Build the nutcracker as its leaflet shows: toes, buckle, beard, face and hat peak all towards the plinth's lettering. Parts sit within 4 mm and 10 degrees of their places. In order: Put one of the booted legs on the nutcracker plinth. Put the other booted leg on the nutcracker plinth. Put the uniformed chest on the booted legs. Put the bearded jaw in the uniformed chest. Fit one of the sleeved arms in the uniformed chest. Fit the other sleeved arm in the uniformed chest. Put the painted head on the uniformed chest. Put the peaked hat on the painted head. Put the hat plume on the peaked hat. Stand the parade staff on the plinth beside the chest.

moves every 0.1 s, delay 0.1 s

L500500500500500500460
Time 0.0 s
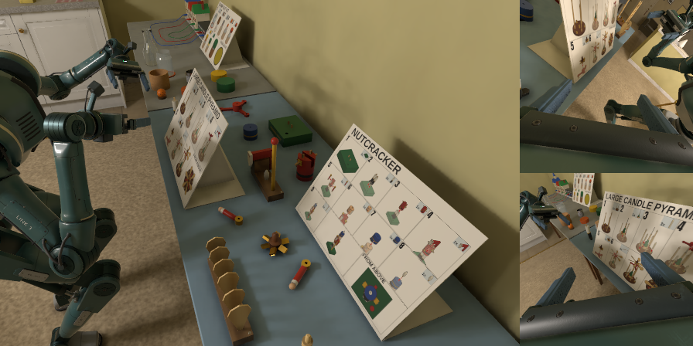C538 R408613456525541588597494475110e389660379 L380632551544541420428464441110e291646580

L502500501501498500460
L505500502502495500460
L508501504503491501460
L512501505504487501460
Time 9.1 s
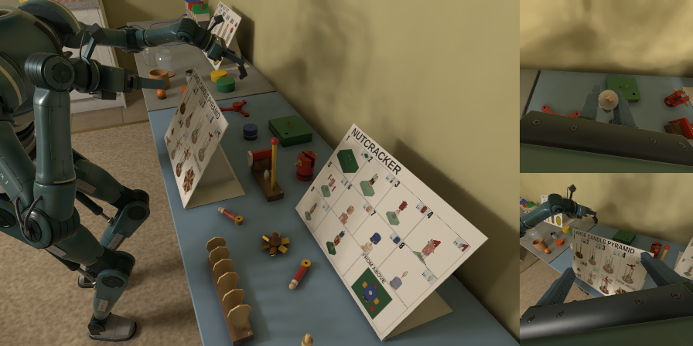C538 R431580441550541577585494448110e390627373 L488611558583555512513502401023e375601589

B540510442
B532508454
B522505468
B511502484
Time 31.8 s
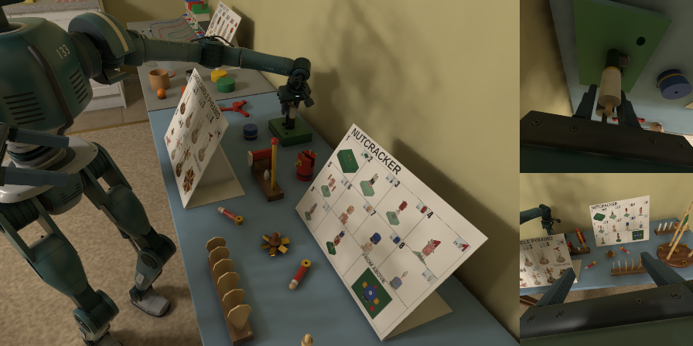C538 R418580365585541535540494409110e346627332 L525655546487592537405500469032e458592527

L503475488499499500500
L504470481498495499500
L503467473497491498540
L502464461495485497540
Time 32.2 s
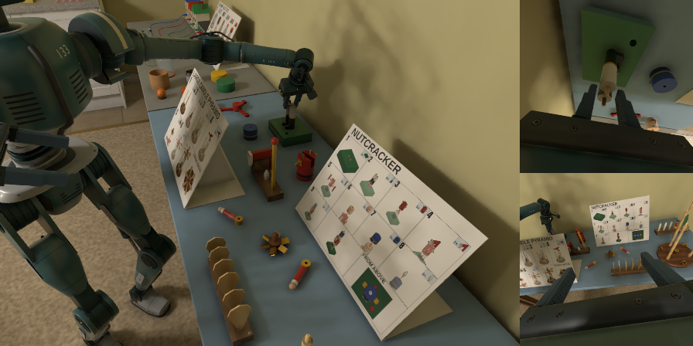C538 R418580365585541535540494409110e346627332 L526645541487592536406500466032e459589527

L502461452493480496540
L502459447492478495536
L502459447492477495500
L503458446492477494500
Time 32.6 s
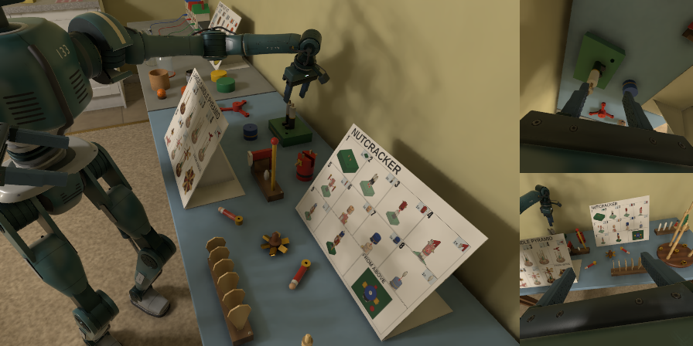C538 R418580365585541535540494409110e346627332 L527629522485596523418501443062e462585523

L503458446493477493500e508481487
L503458447494477492500e507477489
L503457447494476492500e507477487
Re499500500 L504458447495476492500e507479483
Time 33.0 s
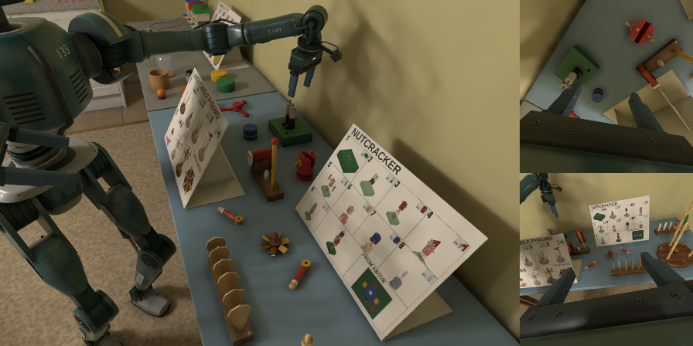C538 R418580365585541535540494409110e346627332 L528611500489599509442501419080e466578517

L504461449495476491500e508479481
L504470452496476490500e504482486
L504485459497475489500e502486493
L504517473498475489500
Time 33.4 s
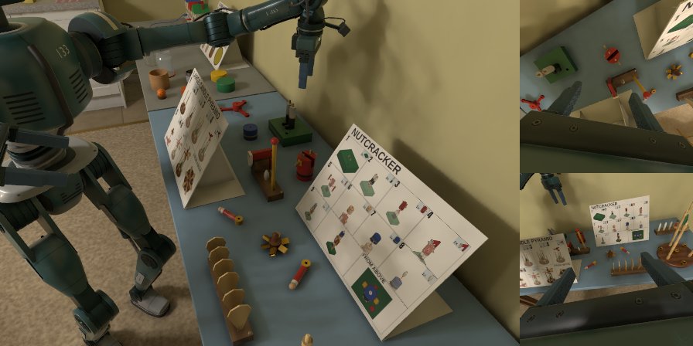C538 R418580365585541535540494409110e345627332 L530595478501600500473501404080e468569510

L503547489499475489500
L503564499499476490500
L502565502500477490500
L501566502501477490500
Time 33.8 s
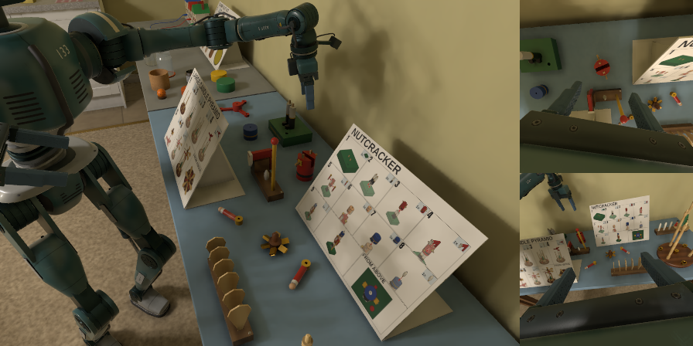C538 R418580365585541535540494409110e345627332 L531610471516599503510501400080e467575515

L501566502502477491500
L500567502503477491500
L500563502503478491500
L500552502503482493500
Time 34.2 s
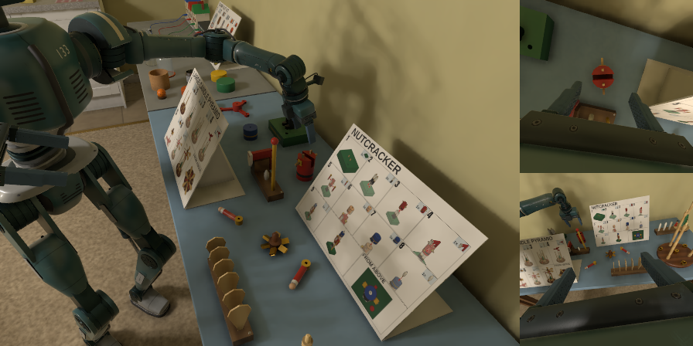C538 R418580365585541535540494409110e345627332 L532638472527595514543501410080e465586518

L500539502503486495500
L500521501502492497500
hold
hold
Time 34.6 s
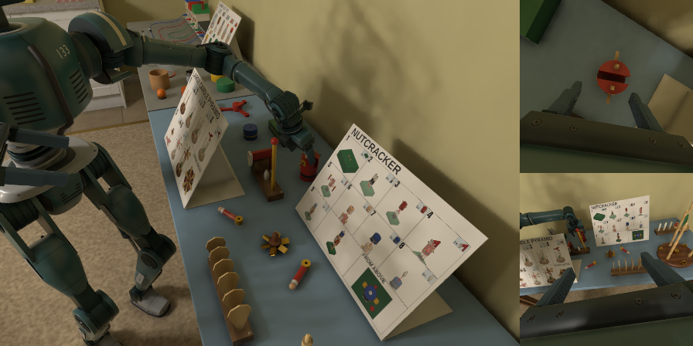C538 R418580365585541535540494409110e345627332 L532655473530592524561501420080e465593514

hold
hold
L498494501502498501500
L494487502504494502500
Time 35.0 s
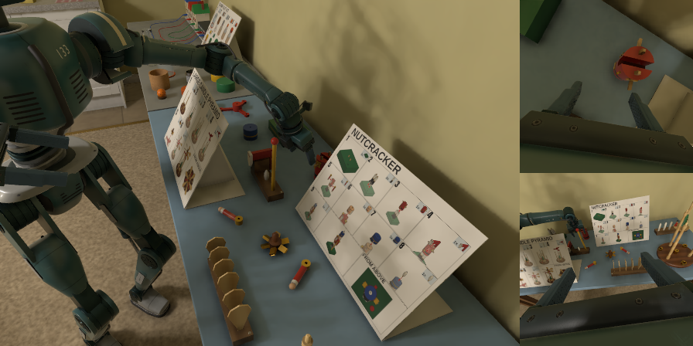C538 R418580365585541535540494409110e345627332 L532655473531592524561500421080e465593514

L488475504508487503500
L482464506511480505500
L478455507513476508500
L477456508512477509500e509483480
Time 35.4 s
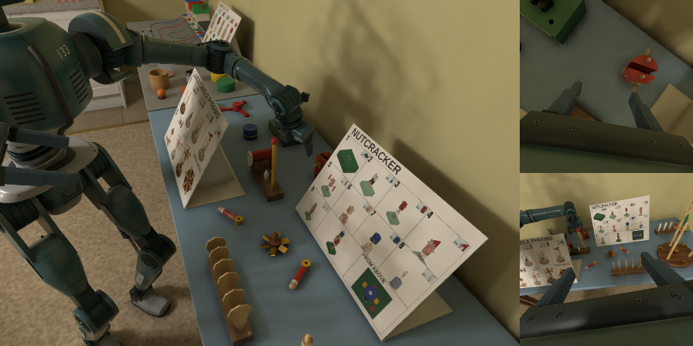C538 R418580365585541535540494409110e345627332 L527645474521590538573511433080e467590510

L485477506505492506500e504485496
L497503504496508502500e495494517
L509523503490521499500e491503526
L519531499489529497500e490509524
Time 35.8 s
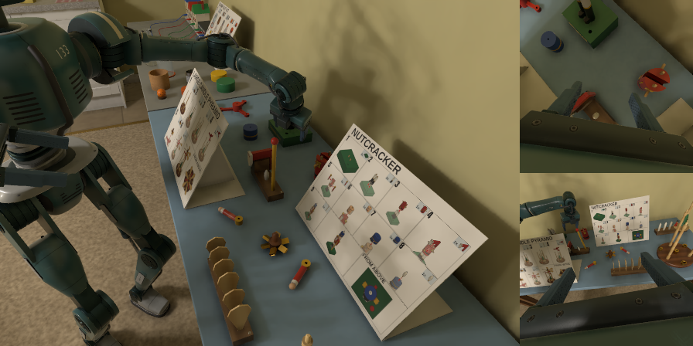C538 R418580364585540535540494409110e346627332 L521635477509588546580521444080e468585509

L529530495492533494500e491510518
L536525493495533491500
L537522493497531490500
L533519492497527491500
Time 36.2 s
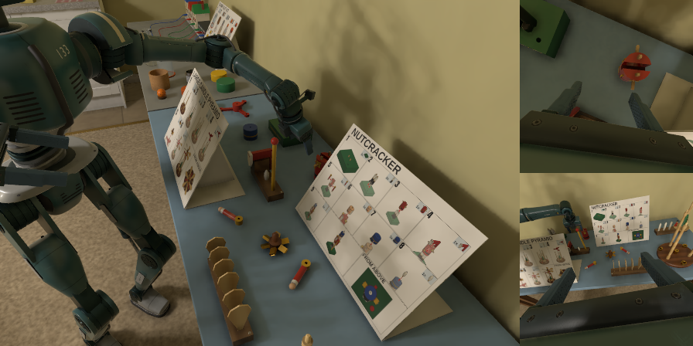C538 R418580365585541535540494409110e345627332 L532647476532591526548508413080e465588516

L526515493497522492500
L519510495498516494500
L510505497499509497500
L504502499499503499500
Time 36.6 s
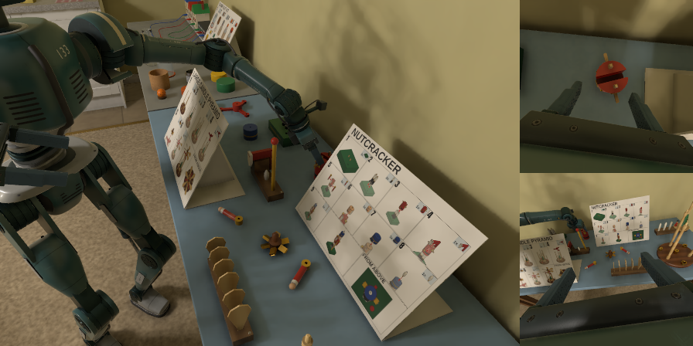C538 R418580365585541535540494409110e346627332 L544654473547587510518501402080e464591517

hold
hold
L506508500
L512516501500499500500
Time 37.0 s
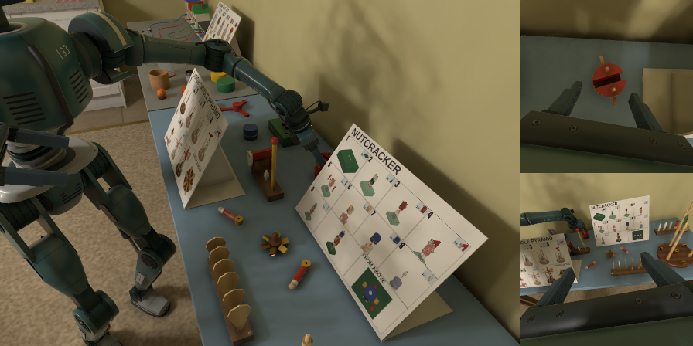C538 R418580365585541535540494409110e345627332 L545654473548587508516500401080e464591517

L516524501
L516526502
L513523502
L510517502
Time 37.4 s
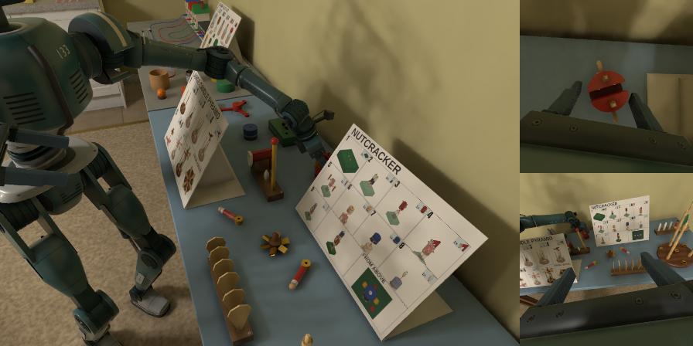C538 R418580365585541535540494409110e345627332 L550663473548587508517500401080e465595510

L506509501
hold
hold
L499499500500499500465
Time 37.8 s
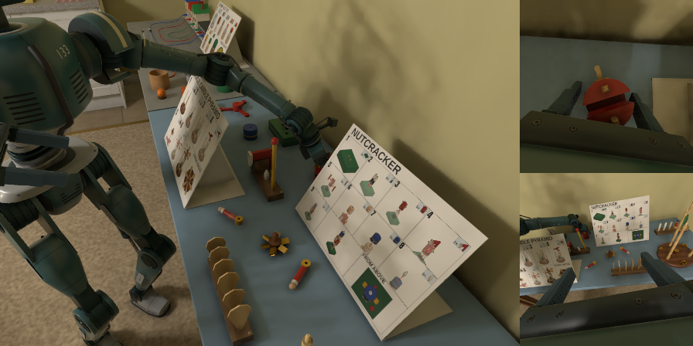C538 R418580365585541535540494409110e346627332 L553668474548587508517500401080e466598506

hold
L500500500
hold
hold
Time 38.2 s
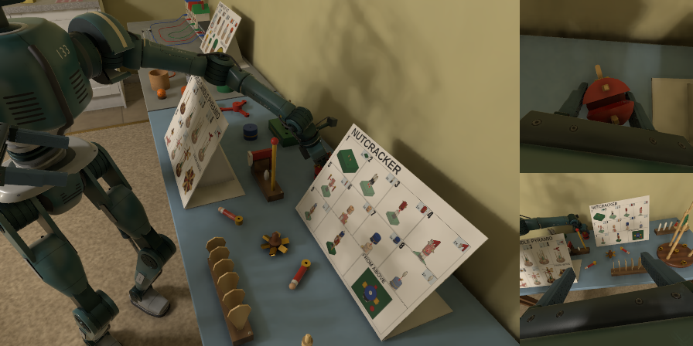C538 R418580365585541535540494409110e345627332 L553668474548587509517500402057e466598506

hold
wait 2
L500496500
L500490500500498500500
L501482501500494499500
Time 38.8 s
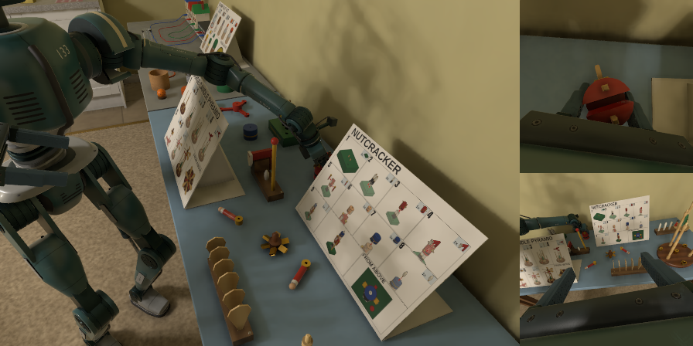C538 R418580365585541535540494409110e345627332 L553667474548587509518500402057e466598507

L500476502500489499500
L499471503500484500500
L498469504500480500500
L498464504500477500500
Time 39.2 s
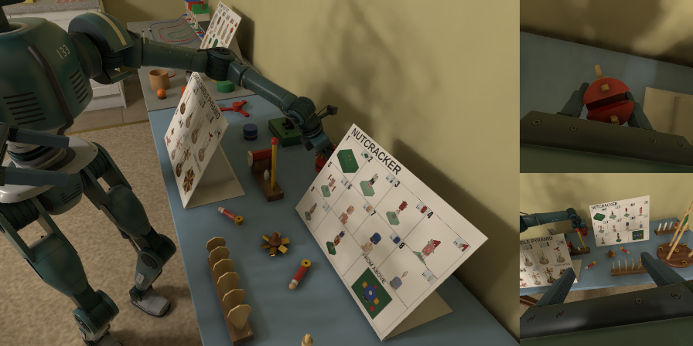C538 R418580365585541535540494409110e346627332 L553657475546587517536500407057e467594507

L498460505500473500500
L497457505500471500500
L497458505501471499500
L497461504501473499500
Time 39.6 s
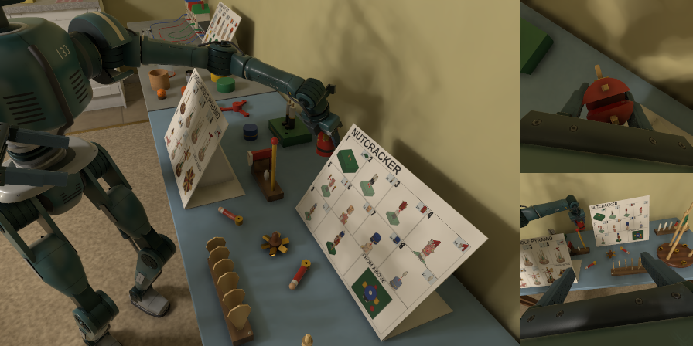C538 R418580365585541535540494409110e346627332 L551640477536587534568500427057e469588501

L497466503500476500500
L497473502500482500500
L497480502500486500500
L499489501
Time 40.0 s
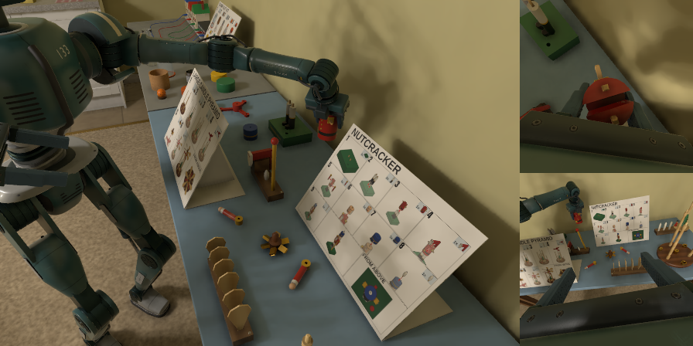C538 R418580365585541535540494409110e346627332 L550627478524587543588500452057e472582491

L500496501501498500500
hold
hold
hold
B495504500
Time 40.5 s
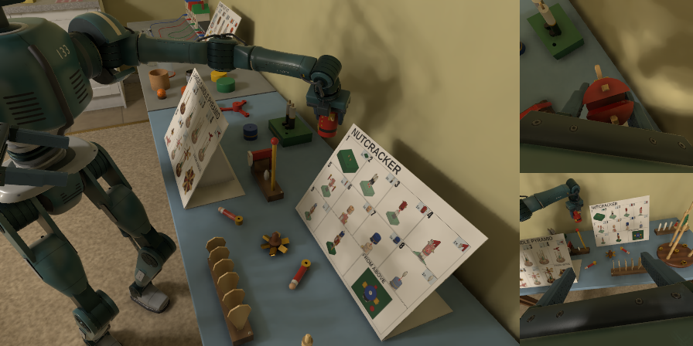C538 R418580365585541535540494409110e345627332 L550625478522587545590500456057e472580489

B488511500
B479519500
B471525500
B465529500
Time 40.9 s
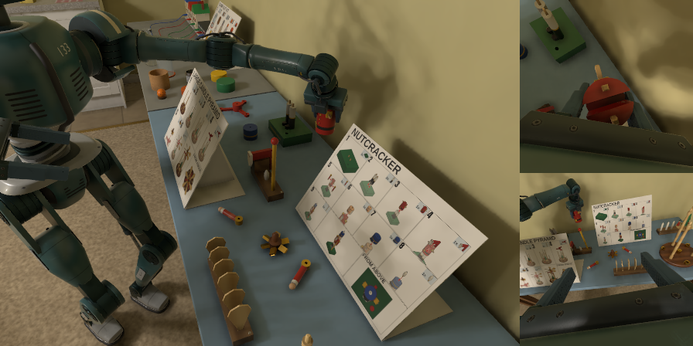C538 R417580370585541535540494409110e344627337 L548625484522587545590500456057e470580495

B461532500
B460534500
B462533500
B466529499
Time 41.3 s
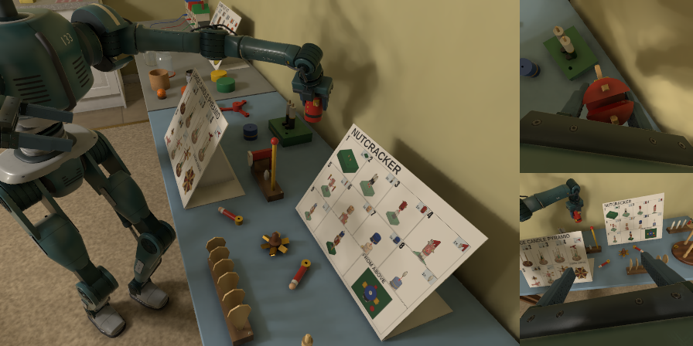C538 R410580390585540535540494409110e337627357 L541625504522587545590500456057e463580514

L500500498 B472525499
B479518500
B487511500
hold
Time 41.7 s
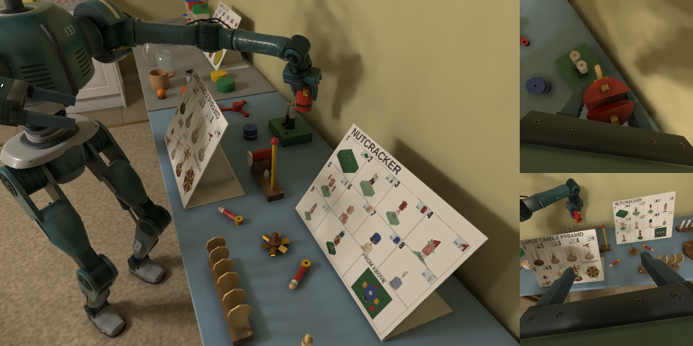C538 R404580406585541534540494409110e332627373 L536625519522587545590500456057e458580530

hold
hold
hold
hold
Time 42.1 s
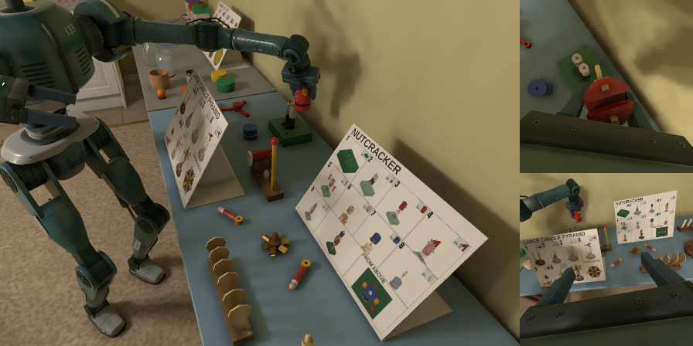C538 R404580407585541534540494409110e331627374 L536626520522587545590500456057e458580531

hold
hold
L498499502500498500500
L495499505500495500500
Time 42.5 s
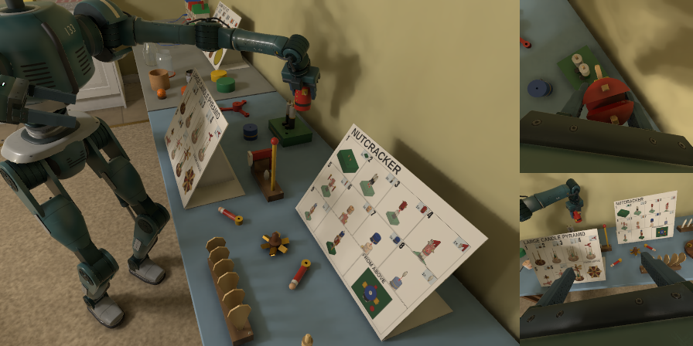C538 R404580407585541534540494409110e331627374 L536625520522587545590500456057e458580531

L491499510500491500500
L488499513500488500500
L486499516500486500500
L485499516500485500500
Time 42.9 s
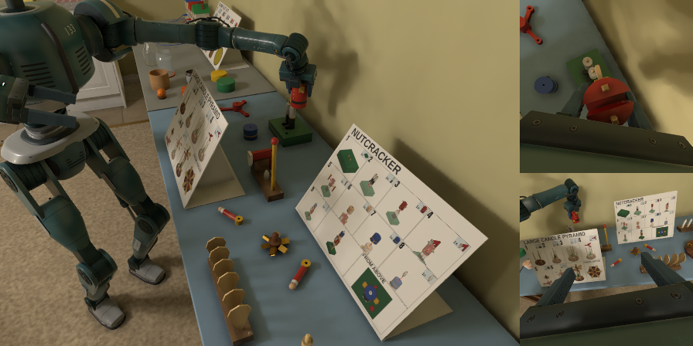C538 R404580407585541534540494409110e331627374 L532625525516587548595500469057e457580534

L486499515500486500500
L489500512500489500500
L494500506500494500500
L498500502
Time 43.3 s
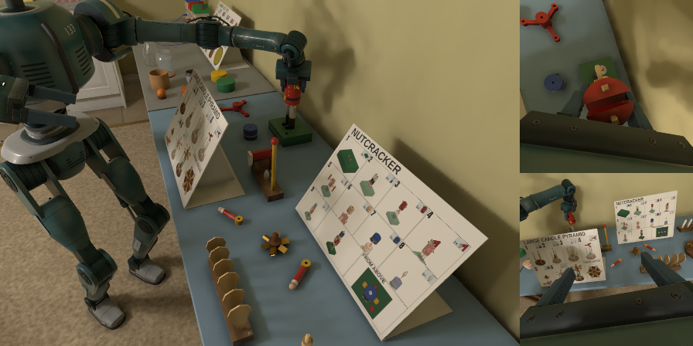C538 R404580407585541534540494409110e331627374 L526625531507586550599500487057e457581539

hold
hold
L500502507
L501505515499500500500
L501508524
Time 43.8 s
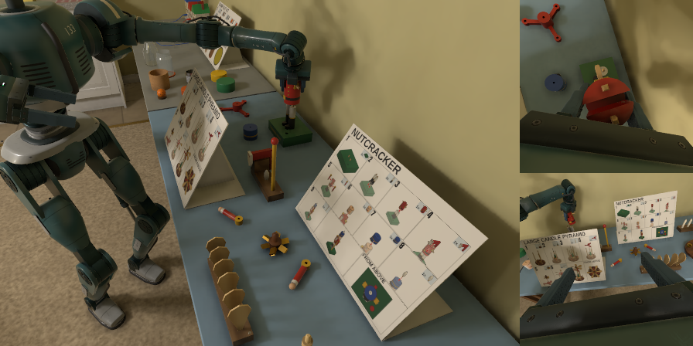C538 R404580407585541534540494409110e331627374 L526625532507586550599500487057e457581540

L501509528499499501500
L501510524
L501510517
L501506508
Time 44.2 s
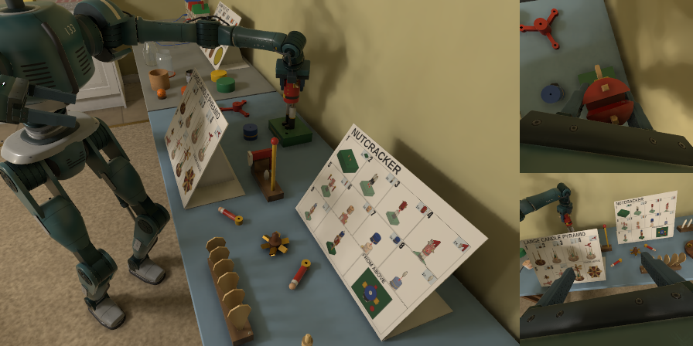C538 R404580407585541534540494409110e331627374 L527629542505587549599501488057e456583546

hold
L500500500
hold
hold
L500501500499500500500
